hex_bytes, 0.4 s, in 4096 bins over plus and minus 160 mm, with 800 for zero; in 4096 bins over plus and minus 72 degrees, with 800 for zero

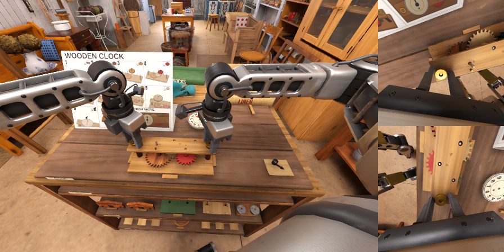R 65 354 277, 0 100 0, -31 0 95, 35. L -173 354 287, 0 100 0, 84 0 -55, 35. Base. Head -23 45. Camera 466, 0 71 71, 100 0 0

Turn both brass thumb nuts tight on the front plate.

8008008007FF80041EAE28008008008027FF325AE1800800800800800
